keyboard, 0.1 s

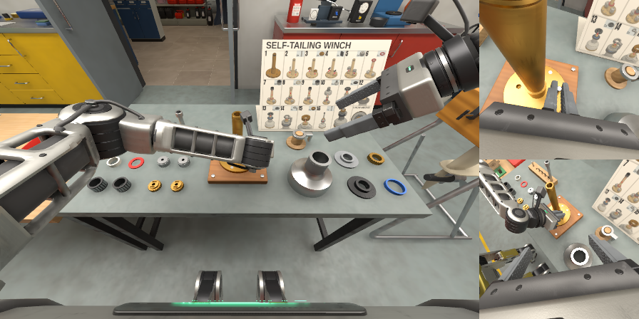R 195 187 266, -55 77 33, 51 0 86, 110. L 37 387 379, 1 68 74, 100 -1 -1, 8. Base. Head 0 50. Camera 469, 0 77 64, 100 0 0

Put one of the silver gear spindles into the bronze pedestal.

L> f3 x8
